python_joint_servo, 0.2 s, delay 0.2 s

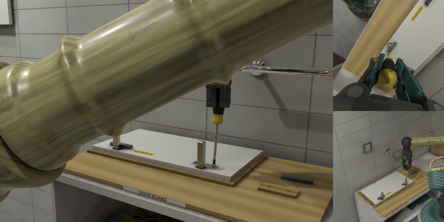R joints 148 59 46 111 -63 -88 -64, 633 -361 203, 1 0 -100, 96 27 1, 30. Torso joints 467. Camera -139 -635 344, 87 46 -21, 47 -88 0
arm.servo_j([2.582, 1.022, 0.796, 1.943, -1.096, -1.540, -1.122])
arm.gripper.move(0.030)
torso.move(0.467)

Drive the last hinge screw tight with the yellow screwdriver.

arm.servo_j([2.659, 0.978, 0.689, 1.954, -1.051, -1.491, -0.303])
arm.gripper.move(0.021)
torso.move(0.466)
